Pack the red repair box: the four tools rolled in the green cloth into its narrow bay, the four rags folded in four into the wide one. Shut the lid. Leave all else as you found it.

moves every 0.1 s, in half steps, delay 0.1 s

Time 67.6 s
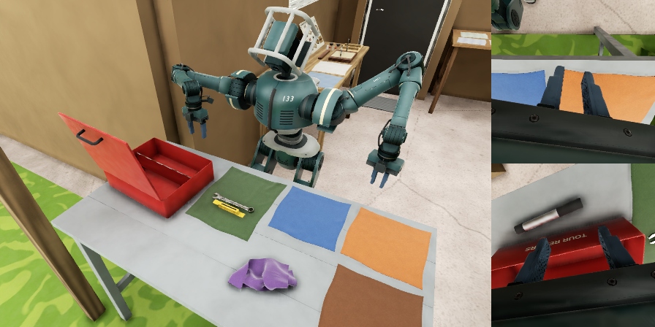C537 R440671529501600496573496431065e416625602 L621683456499600500574500432025e649591515

R478536517495572497500
R475536517493572498496
R475536517493570498500
R476536518490572498497
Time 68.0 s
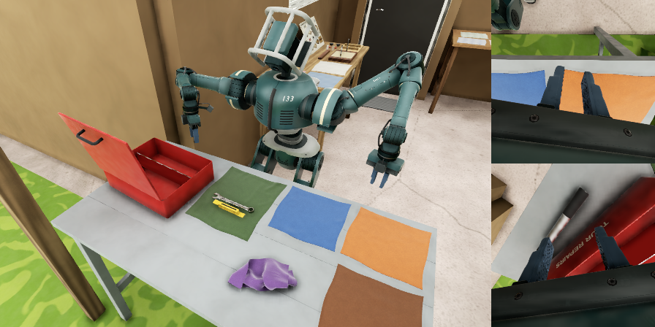C537 R435678533499600491527491404057e420632610 L621683456499600500574500432025e649591515

R476536518490572498500
R476536518492572497496e527530537
R475536517492572497500e523528533
R476532515492566499500e522524528
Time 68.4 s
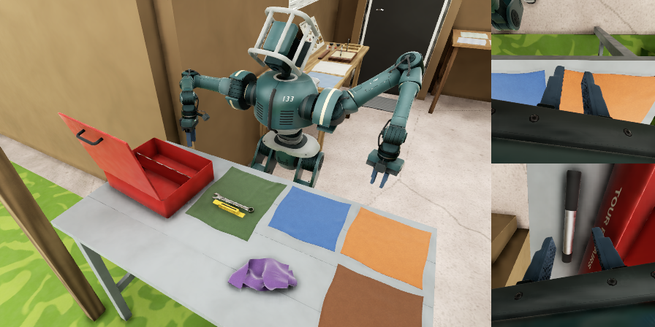C537 R430686537495599485474485405050e425638619 L620683456499600500574500432025e649591515

R485520510494540500500
R495508504497514500500
hold
hold
